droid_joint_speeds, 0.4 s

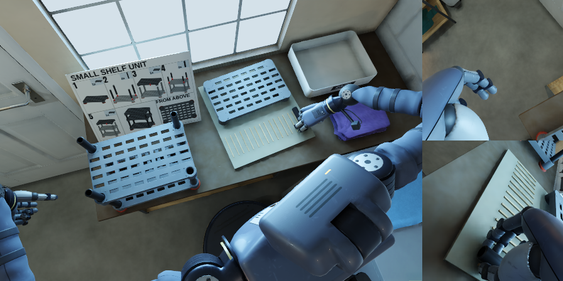R joints 51 94 -89 113 124 -39 -95, 322 -370 924, 10 -1 -99, 14 99 0, 17, tips 15 31 124, 24 63 125, 6 63 125, -10 40 62, -21 40 56. L joints 101 80 -88 86 82 -101 81, 466 530 1166, -11 -46 -88, -20 -86 47, 72, tips 15 -3 124, 24 -90 125, 6 -90 125, -10 -40 66, -21 -39 60. Torso joints 806. Base. Camera 135 170 1976, 29 -17 -94, -51 -86 0

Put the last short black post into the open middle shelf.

[0.03, 0.07, 0.06, 0.08, -0.03, -0.07, 0.09, 0.98, 0.000, 0.000, 0.000, 0.000, 0.000, 0.000, 0.000, 0.000, 0.000, 0.000, 0.001, -0.008, -0.003, 0.004, -0.006, 0.00, 0.00, 0.00, 0.00, 0.00, 0.00, 0.00, 0.25, 0.000, 0.000, 0.000, 0.000, 0.000, 0.000, 0.000, 0.000, 0.000, 0.000, 0.000, 0.000, 0.000, 0.000, 0.000, 0.000, 0.000, 0.000, 0.000]
